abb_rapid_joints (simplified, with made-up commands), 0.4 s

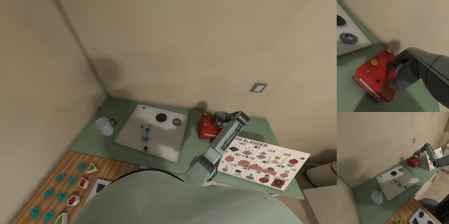R joints 74 33 77 27 -84 -44, 358 -605 169, 0 0 -100, 89 -45 0, 31, tips 19 31 149, 31 81 150, 8 81 150, -14 49 80. Torso joints 767. Base. Head -29 49. Camera 98 -37 893, 57 -31 -76, -48 -88 0
MoveAbsJ [74.3,33.4,77.3,26.6,-84.3,-44.2], v10, fine, tool0;
g_MoveTo 31.0;
Set_thumb [19.3,31.1,148.6];
Set_index [30.7,81.2,149.7];
Set_middle [7.6,81.3,149.9];
Set_ring [-13.6,48.8,79.8];
Set_torso [766.6];
Set_base [0.0,0.0,0.0];
Set_head [-28.6,49.3];

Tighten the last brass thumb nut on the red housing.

MoveAbsJ [78.0,44.9,56.1,36.0,-90.8,-73.1], v300, fine, tool0;
g_MoveTo 31.3;
Set_thumb [18.8,31.3,148.7];
Set_index [30.7,81.7,150.3];
Set_middle [7.7,81.9,149.7];
Set_ring [-13.7,48.7,79.2];
